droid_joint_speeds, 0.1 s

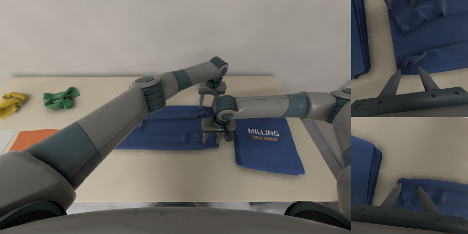R joints 68 42 -98 125 63 -82 86, 441 -175 838, 0 0 -100, 0 100 0, 57. L joints 69 -17 -81 41 66 -84 57, 654 -179 843, -1 0 -100, 0 100 0, 59. Torso joints 777. Base. Head 0 55. Camera 129 -3 1491, 57 0 -82, 0 -100 0

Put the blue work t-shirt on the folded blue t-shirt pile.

[0.00, 0.00, 0.00, 0.00, 0.00, 0.00, 0.00, 0.56, 0.00, 0.00, 0.00, 0.00, 0.00, 0.00, 0.00, 0.54, 0.000, 0.000, 0.000, 0.00, 0.00, 0.00]
